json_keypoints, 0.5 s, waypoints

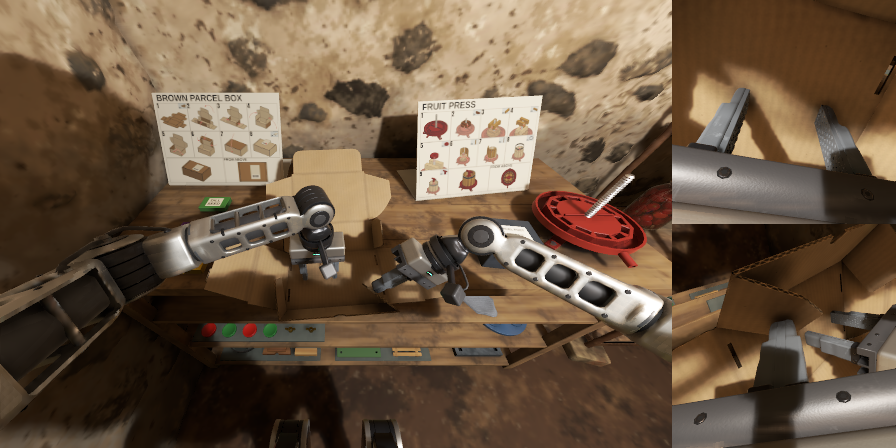R 359 -90 861, -5 72 -69, -5 69 72, 0. L 418 39 815, 0 0 -100, -7 100 0, 60. Base. Head 0 45. Camera 120 0 1281, 71 0 -71, 0 -100 0
{"right": {"points": [365.2, -175.9, 944.5, 359.2, -96.7, 854.0, 358.2, -82.8, 868.4]}, "left": {"points": [418.6, 38.6, 934.8, 415.1, 78.3, 814.9, 420.9, -1.2, 814.8]}, "base": [0.0, 0.0, 0.000], "head": [-0.001, 0.786]}

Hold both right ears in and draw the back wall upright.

{"right": {"points": [387.9, -199.2, 1008.9, 380.9, -133.2, 904.6, 374.6, -92.3, 948.1]}, "left": {"points": [419.0, 38.7, 925.7, 414.8, 78.6, 805.7, 420.5, -1.2, 805.7]}}
